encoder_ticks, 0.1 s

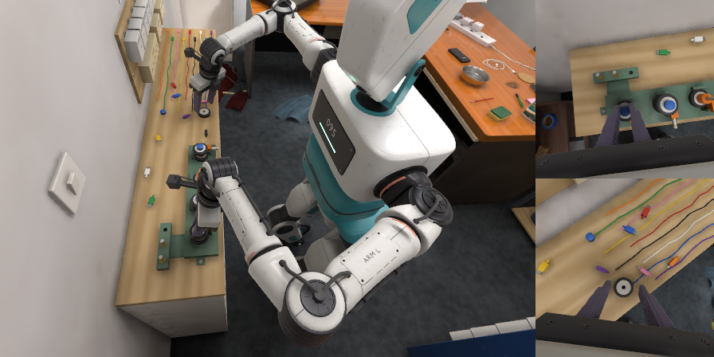R joints 99 85 -106 115 -107 82 -95, 406 -467 868, 16 -20 -97, -79 -61 0, 63. L joints 97 26 -99 104 81 -78 72, 489 62 903, 26 -4 -96, -13 -99 0, 21. Torso joints 328. Base. Camera 460 404 1617, -23 -53 -82, -96 26 10
3175,3011,841,3355,831,2976,964,63,3155,2341,926,3228,2965,1160,2867,21,328,0,0,2048

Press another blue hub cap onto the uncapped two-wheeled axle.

3157,3003,833,3350,819,2955,975,63,3151,2341,924,3227,2960,1163,2867,35,328,0,0,2048
